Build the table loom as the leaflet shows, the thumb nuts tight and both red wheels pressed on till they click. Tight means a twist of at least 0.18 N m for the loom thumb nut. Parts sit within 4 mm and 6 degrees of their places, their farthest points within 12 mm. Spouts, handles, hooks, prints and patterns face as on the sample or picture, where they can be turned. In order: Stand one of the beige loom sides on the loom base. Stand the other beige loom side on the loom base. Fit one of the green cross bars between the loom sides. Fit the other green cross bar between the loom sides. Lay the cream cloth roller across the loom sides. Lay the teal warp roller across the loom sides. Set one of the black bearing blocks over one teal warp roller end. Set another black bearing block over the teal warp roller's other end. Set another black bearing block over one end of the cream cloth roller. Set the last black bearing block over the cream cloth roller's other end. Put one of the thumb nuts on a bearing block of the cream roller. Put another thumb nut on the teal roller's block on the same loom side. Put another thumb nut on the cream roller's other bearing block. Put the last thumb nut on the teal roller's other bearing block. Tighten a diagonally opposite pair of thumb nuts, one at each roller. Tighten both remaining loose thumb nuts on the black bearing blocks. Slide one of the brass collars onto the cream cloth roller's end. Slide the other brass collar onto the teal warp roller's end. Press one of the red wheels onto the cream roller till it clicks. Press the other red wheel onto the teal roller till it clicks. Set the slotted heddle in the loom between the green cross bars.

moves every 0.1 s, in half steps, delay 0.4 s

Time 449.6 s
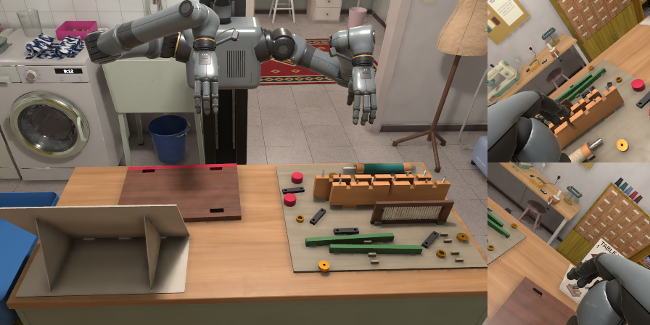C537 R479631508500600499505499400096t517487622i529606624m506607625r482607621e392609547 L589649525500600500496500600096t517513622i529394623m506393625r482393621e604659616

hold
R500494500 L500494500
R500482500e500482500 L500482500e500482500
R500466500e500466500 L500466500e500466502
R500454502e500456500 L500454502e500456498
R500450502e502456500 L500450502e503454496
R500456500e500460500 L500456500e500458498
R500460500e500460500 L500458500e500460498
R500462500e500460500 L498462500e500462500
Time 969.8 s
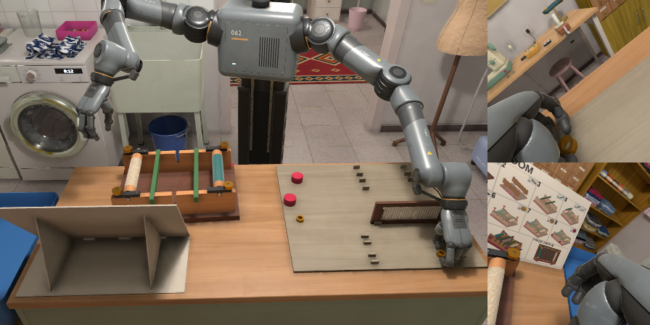C537 R398652496501600499453499412038t517520623i526574625m506574624r487540566e389591608 L637707430500600500496500600014t517475607i526432608m506456575r487460567e617630536

Lt500496500i500504500
Lt500499499i500501499m500500499r500500499
Lt501496498i500504498m500500497r500500497
Lt501493497i499507496
Lt501494498i500506497m500500497r500500497
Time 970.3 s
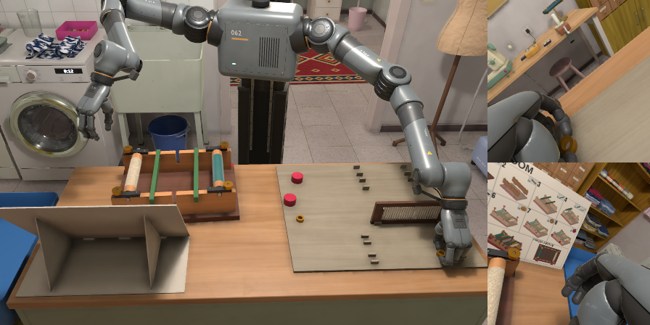C537 R398652496501600499453499412038t517520623i526574625m506574624r487540566e389591608 L637707430500600501496499600009t517472607i525437609m506456575r487460567e617630536

Lt501493498i500508497m500500497r500500497
Lm500500497r500500497
Lt501492498m500500497r500500497
Lm500500497r500500497
L500488500
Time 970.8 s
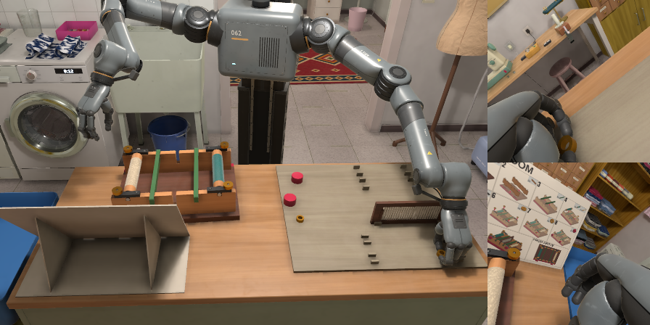C537 R398652496501600499453499412038t517520623i526574625m506574624r487540566e389591608 L637707429500600500496500600008t517471607i525438608m506456573r487460565e617630536

L500466500m500500497r500499497
L500452500
L500452502m500500497
L500466502r500499499
L500484500
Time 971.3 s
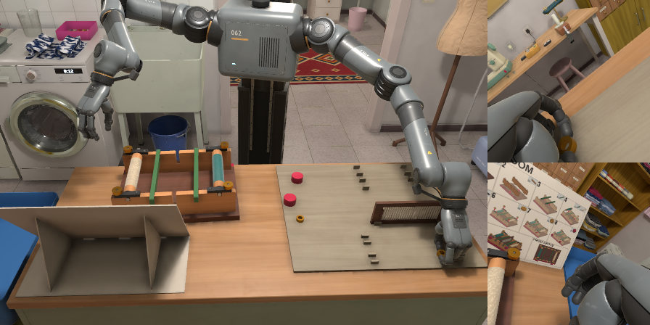C537 R398652496501600499453499412038t517520623i526574625m506574624r487540566e389591608 L637706430500600501496499600007t516471607i525438609m506456568r487460560e618630536

R500500500 Li499509495m500499499r500499499
Lt503491497i499510495m500499499r500499499
hold
B500500496
B500500485
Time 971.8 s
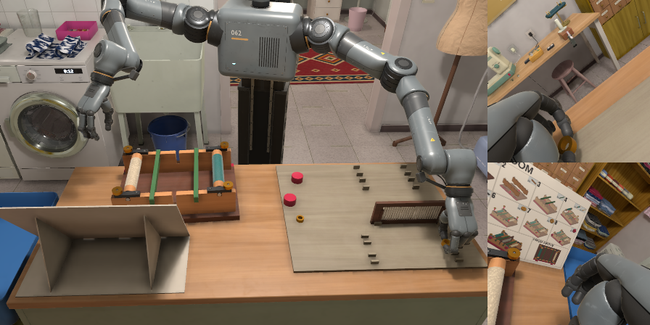C537 R398652496501600499453499412038t517520623i526574625m506574624r487540566e389591608 L637697430500600500496500600007t516471607i525438609m506456564r487458557e622625538

B500500469
R496500501500502500500 L494498497 B500500453
R493502503 B500500441
L494498499 B500500434
R498500504 B500500431
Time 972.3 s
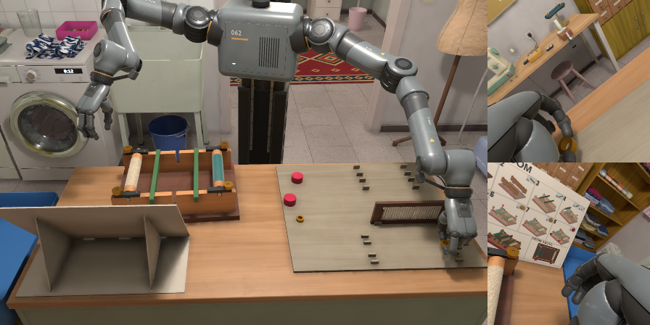C537 R396652498501600499452499412038t517520623i526574625m506574624r487540566e389591610 L635697428500600500497499600008t517471608i525439609m506455564r486457556e621625537

B500500431
L500500502 B500500435
B500500443
L502498500 B500500455
R502500498 L504500499 B500500468
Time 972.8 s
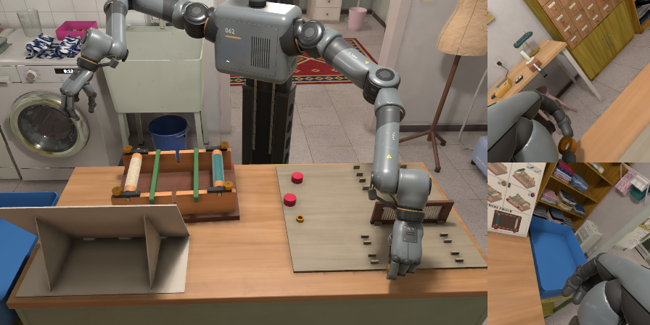C537 R372652528500600499433499426038t517520623i526574625m506574624r487540566e391591638 L590697406500600501519499598008t517471608i525439609m506455564r486457556e600625516

L504500499 B500500484
R505498495 L506502501
hold
hold
L500498500
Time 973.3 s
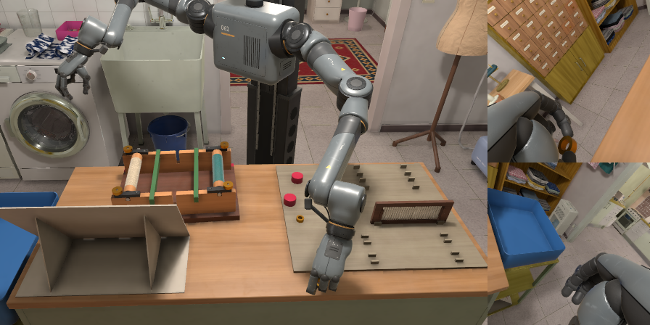C537 R358652559500600498420499440038t517520623i526574625m506574624r487540566e397591663 L546696396500600500538499592008t517471608i525439609m506455564r486457556e579625501

hold
hold
hold
L500498502
L490482511498502499500
